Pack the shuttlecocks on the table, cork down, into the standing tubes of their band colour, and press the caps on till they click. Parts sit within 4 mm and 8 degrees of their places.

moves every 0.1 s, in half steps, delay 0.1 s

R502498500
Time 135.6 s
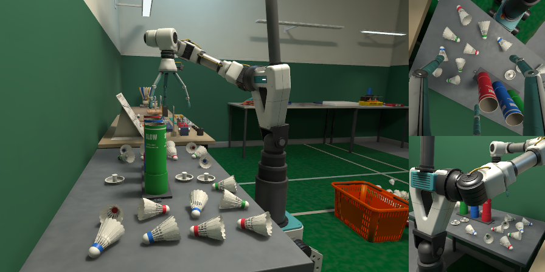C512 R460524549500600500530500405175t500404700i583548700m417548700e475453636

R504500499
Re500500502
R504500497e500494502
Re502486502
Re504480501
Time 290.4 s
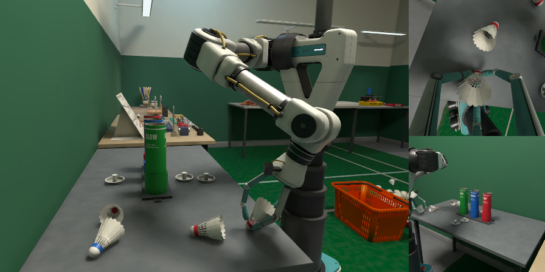C512 R534585404460590518495478597023t500482698i517510698m485508698e501476438

R463398549496500493500
R450390566496500489500t500503500m502499500
R438390583495500487500
R429394592495500485500i497497500m502498500
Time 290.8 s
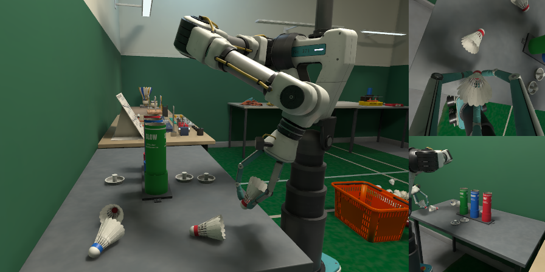C512 R530571410463591516494480598023t500483698i517510699m486508698e492465446

R425402599495500485500i497497499
R422408604495500487500m502498499
R422414606495500487500
R421418609495500487500e434450692
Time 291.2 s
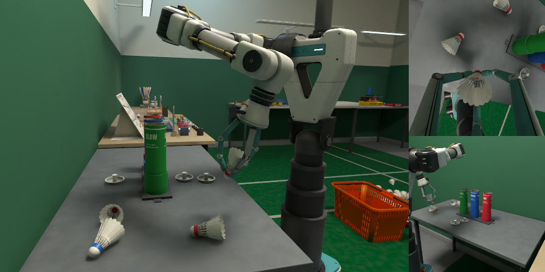C512 R519556425471595513492484598022t500483699i516510699m486508699e477454468

R419422609495500487500
R417424609495502487500
R417428611495502487500
R417430611495500487500
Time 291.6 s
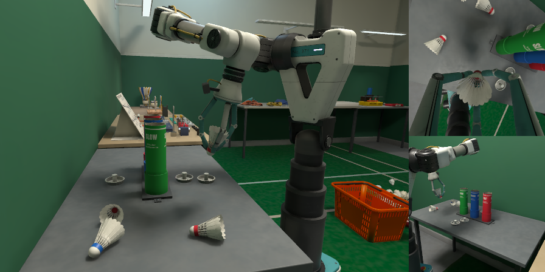C512 R506544441478597509491488599022t500483699i517510699m486508698e467447499

R415432614495500487500e513512728
R415432614495500485500e531522726
R415434614495500485500e547534713
R415436614495500485500e558546698
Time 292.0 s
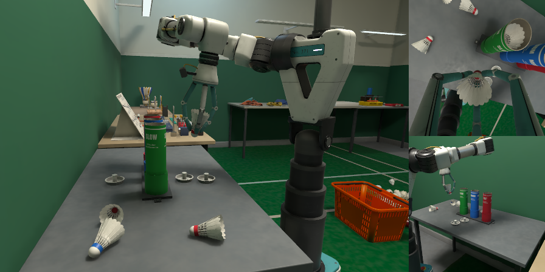C512 R493534459485599506491492599022t500483699i517510699m486508698e468448534

R415438614495500487500e566552680
R413438614495500487500e572554659
R414440616495500487500e573556636
R412444616495500487500e571556616
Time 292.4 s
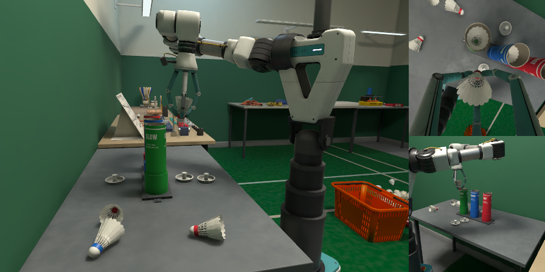C512 R480524476493600503490497599022t500483699i517510699m486508698e477455562

R412448618495500487500
R410452619495500487500
R409464621495500487500
R409478621495500487500
